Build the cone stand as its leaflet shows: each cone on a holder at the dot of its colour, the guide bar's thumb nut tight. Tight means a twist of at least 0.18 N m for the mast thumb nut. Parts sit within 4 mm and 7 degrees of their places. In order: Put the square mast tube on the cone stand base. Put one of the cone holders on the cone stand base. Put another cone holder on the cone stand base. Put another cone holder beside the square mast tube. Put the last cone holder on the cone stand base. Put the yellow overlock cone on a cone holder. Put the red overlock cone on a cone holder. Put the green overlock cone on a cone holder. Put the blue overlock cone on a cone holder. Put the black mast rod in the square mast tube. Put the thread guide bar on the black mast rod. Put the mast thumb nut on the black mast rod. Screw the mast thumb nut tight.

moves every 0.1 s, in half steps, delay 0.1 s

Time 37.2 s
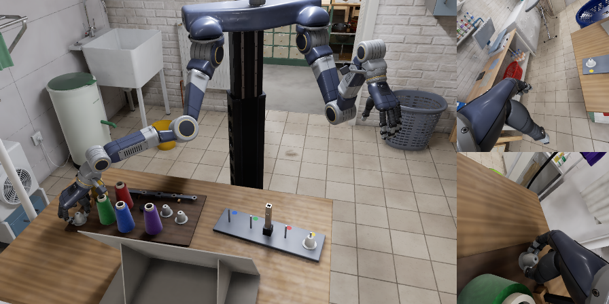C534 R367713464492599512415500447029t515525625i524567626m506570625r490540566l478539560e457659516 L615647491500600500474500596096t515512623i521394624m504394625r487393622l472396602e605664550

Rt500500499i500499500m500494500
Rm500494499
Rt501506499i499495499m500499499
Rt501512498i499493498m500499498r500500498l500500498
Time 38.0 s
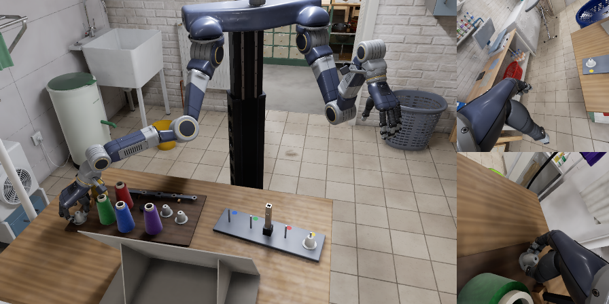C534 R367711465492599512415500447024t514527625i524564626m506566625r490540563l479539557e458659515 L614647491500600500474500596096t515512623i521394624m504394625r487393622l472396602e605664550

R506398502500490500500l500500498
R523394499500488500500t502511497m499495498r500500497l500500498
R542402496500486500500t502512497i499492498l500500498
R569422493500486500500t502513497r500501497l500501498
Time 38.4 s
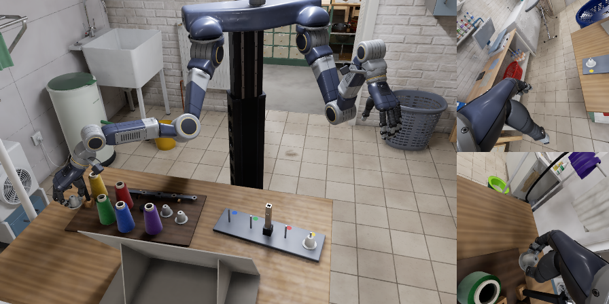C534 R369691464491599511419499442023t514527625i524564626m506565625r490540560l479540554e460655511 L614647491500600500473500596096t515512623i521394624m504394625r487393622l472396602e605664550

R593444491501486498500l500501498
R606466490501486498500
R610480488501486498500t502513497r499501498l500501499e566522511
R610490488501486498500e567522517
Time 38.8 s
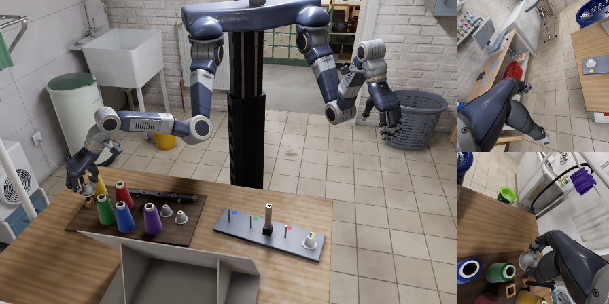C534 R387678461490599510425499433023t515527624i525563626m506565625r490541557l478541552e471658511 L615647491500600500473500596096t515512623i521394624m504394625r487393622l472396602e605664550

R611496489501486498500
R611496489501486498500
R611496487500486500500
R611494487500486500500
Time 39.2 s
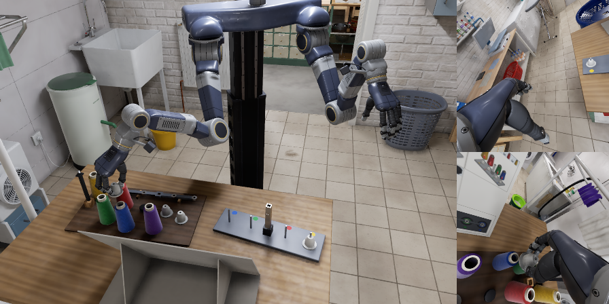C534 R411677458489599509433500426023t515527624i525563626m506565625r490542556l478542551e484663516 L615647491500600500473500596096t515512623i521394624m504394625r487393622l472396602e605664550

R611496489501486498500
R610496488501486498500
R610494488501486498500
R610494488501486498500e540504524
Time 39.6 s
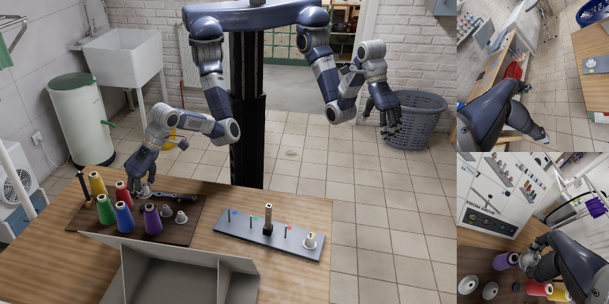C534 R435676455488599508441499419023t515527624i525563626m506565625r490542556l478542551e494668523 L615647491500600500473500596096t515512623i521394624m504394625r487393622l472396602e605664550

R610494488500486500500e539502521
R610494488498486499500
R608494487501486498500i498491498r500501500
R608494487501486498500
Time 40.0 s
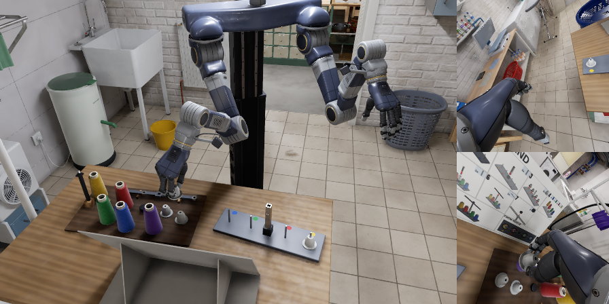C534 R459675451487599506450499413023t515527624i525563626m506565625r490542556l478542551e502669529 L615647491500600500473500596096t515512623i521394624m504394625r487393622l472396602e605664550

R608494487500486500500
R609494490500486500500
R609494490501486498500
R608494487500486497500
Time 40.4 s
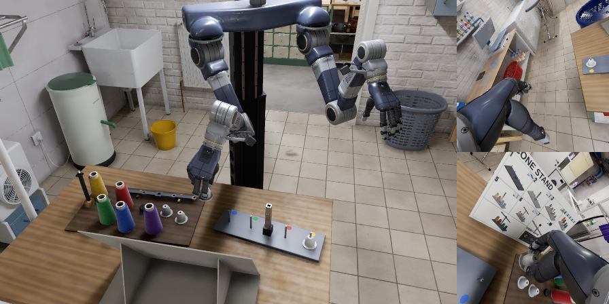C534 R483674448487599505460500409023t514527624i524563626m506565625r490543556l478542551e508668531 L615647491500600500473500596096t515512623i521394624m504394625r487393622l472396602e605664550

R608494487498486499500
R608494487500486500500
R608494487500486500500e537474497
R607498489498486499500
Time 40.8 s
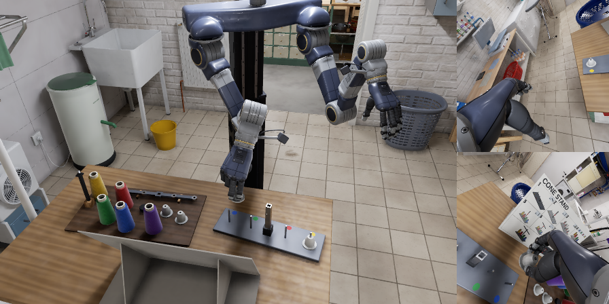C534 R507673444486599504469500405023t514527624i524563626m506565625r490543556l478542551e514665531 L615647491500600500473500596096t515512623i521394624m504394625r487393622l472396602e605664550

R606506490498486499500
R601522490500486500500
R594540489501486498500
R567568492500488497500
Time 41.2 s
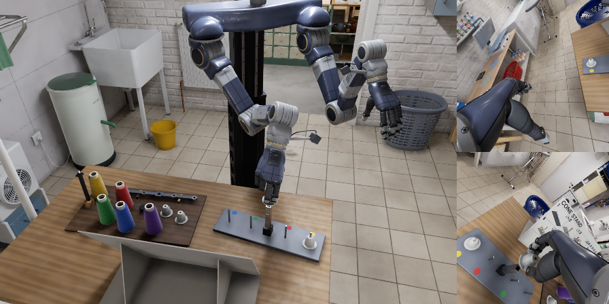C534 R530675441486599503479500402023t514527624i524563626m506565625r490543556l478542551e521660531 L615647491500600500473500596096t515512623i521394624m504394625r487393622l472396602e605664550

R540588497498492499500
R514582501498496499500
R502562501
R496534502
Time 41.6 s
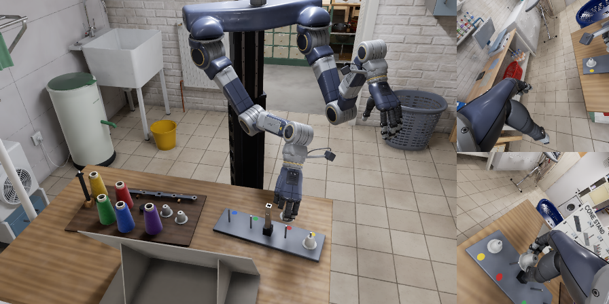C534 R541691439486599502486500401023t514527624i524563626m506565625r490543556l478542551e520662533 L615647491500600500473500596096t515512623i521394624m504394625r487393622l472396602e605664550

hold
Ri498491496m501496499
hold
hold
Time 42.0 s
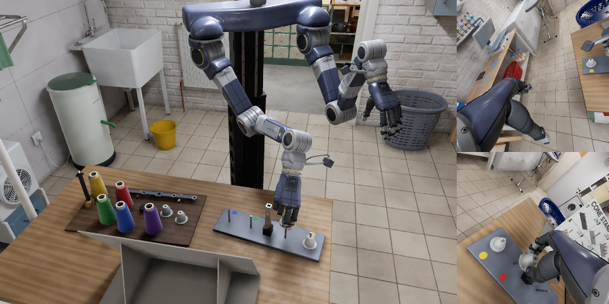C534 R541695439486599501486500401022t514527624i524563626m506565625r490543556l478542551e518664534 L615647491500600500474500596096t515512623i521394624m504394625r487393622l472396602e605664550

hold
R496498502
R494498501
hold
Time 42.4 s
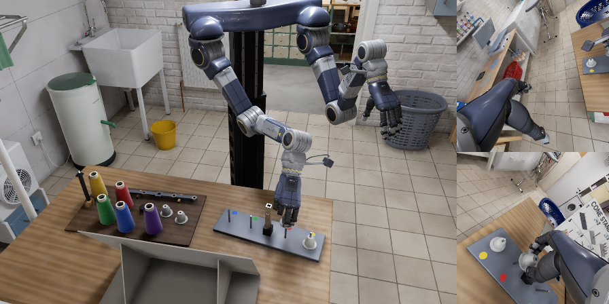C534 R541695439486599501486499401023t514527624i524563625m507565625r490543556l478542551e518664534 L615647491500600500473500596096t515512623i521394624m504394625r487393622l472396602e605664550

hold
hold
R499500502
R500504503
R500506503
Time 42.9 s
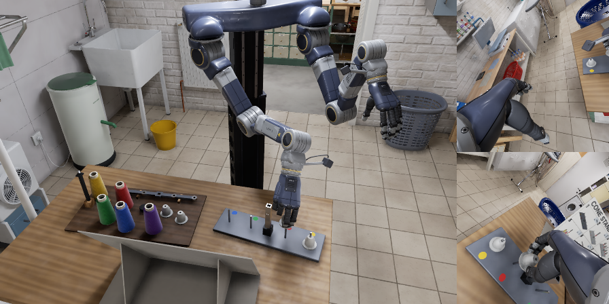C534 R541696439486599501486500401023t514527624i524563625m507565625r490543556l478542551e518664534 L615647491500600500473500596096t515512623i521394624m504394625r487393622l472396602e605664550

R499508502
R499508502
R498506503
R498506503
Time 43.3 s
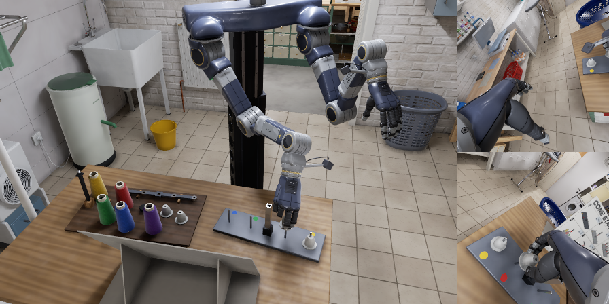C534 R541698439486599501486499401023t514527624i524563625m507565625r490543556l478542551e518664534 L615647491500600500473500596096t515512623i521394624m504394625r487393622l472396602e605664550

R498506503
R497508500
R497510500
R499510502
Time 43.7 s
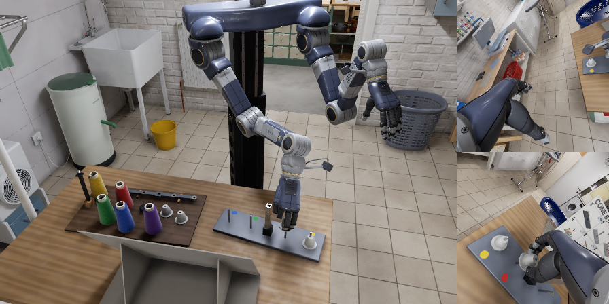C534 R541699439486599502486500401023t514527624i524563625m507565625r490543556l478542551e518664534 L615647491500600500474500596096t515512623i521394624m504394625r487393622l472396602e605664550

R498508503
R498508503
R499510502
R499510502
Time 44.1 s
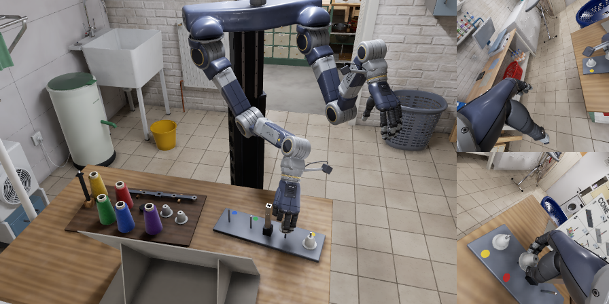C534 R541702439486599501486499401023t514527624i524563625m507565625r490543556l478542551e517665535 L615647491500600500474500596096t515512623i521394624m504394625r487393622l472396602e605664550

R499508502
R499508502
R499510502
R498510503
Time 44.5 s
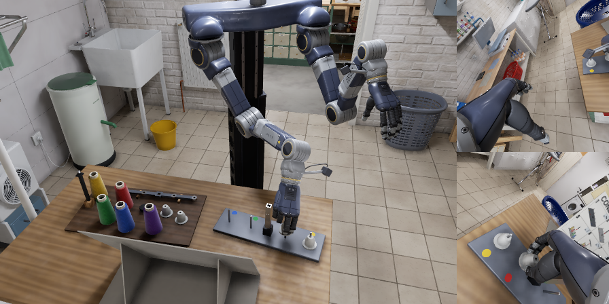C534 R541704439486599501486500401023t514527624i524563625m507565625r490543556l478542551e517665535 L615647491500600500474500596096t515512623i521394624m504394625r487393622l472396602e605664550

R498508503
R499508502t504513497i499491498m499496499
R499510502
R499510502
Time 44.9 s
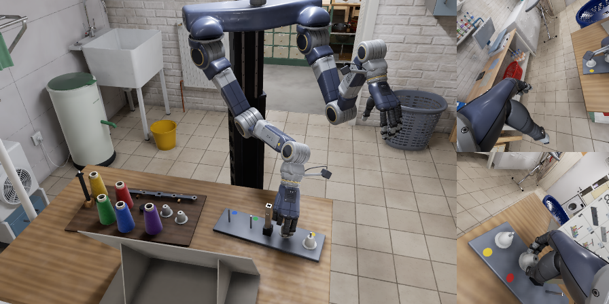C534 R541706439486599502486500401023t515527624i524563626m506565625r490543556l478542551e516666535 L615647491500600500474500596096t515512623i521394624m504394625r487393622l472396602e605664550

R499510502
R499510502
R499508502
R499508502
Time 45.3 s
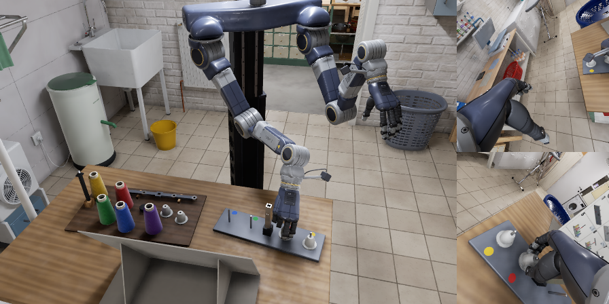C534 R541709439486599501486500401023t515527625i525563626m506565625r490543556l478542551e516666535 L615647491500600500474500596096t515512623i521394624m504394625r487393622l472396602e605664550

R498510503
R498510503
R499510502
R499506502t501507499i499495499m500498500
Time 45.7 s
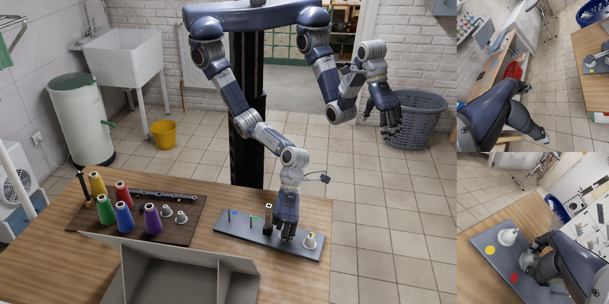C534 R541711439486599501486500401023t515527625i525563626m506565625r490543556l478542551e515666535 L615647491500600500473500596096t515512623i521394624m504394625r487393622l472396602e605664550

R499500502500498500500t500499500i500499500m500499500
Rt500499500i500502500m500502500
Rt500498500i500503500m500503500
Rt500497500i500504500m500504500
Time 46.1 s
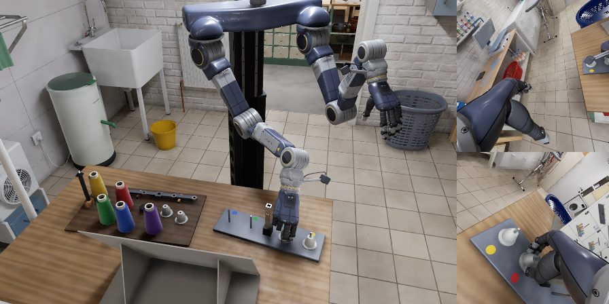C534 R541712439486599501487500401026t515525625i525565626m506566626r490543556l478542551e515666535 L615647491500600500473500596096t515512623i521394624m504394625r487393622l472396602e605664550

Rt500493500i500510500m500507500r500499502l500499501
Rt500493499i499511499m500508499r500499504l501498505
Ri499508499r500499503l500499504
Rt500498500m500503500r500499506l501498504
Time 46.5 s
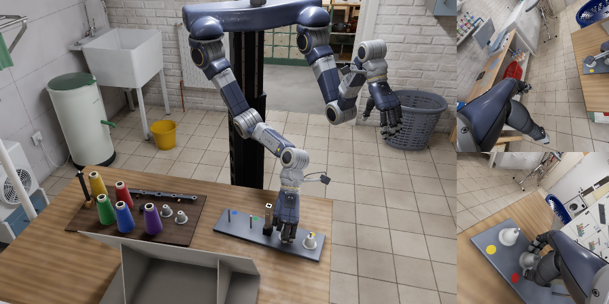C534 R541712439486599501487500401042t515518624i524575626m506574625r490541559l478540554e515667535 L615647491500600500473500596096t515512623i521394624m504394625r487393622l472396602e605664550

R499496502i500501500l501498503
R498476503i500499500r500499505l501499503
R498452503r500500502e516490499
R499426502r500500502
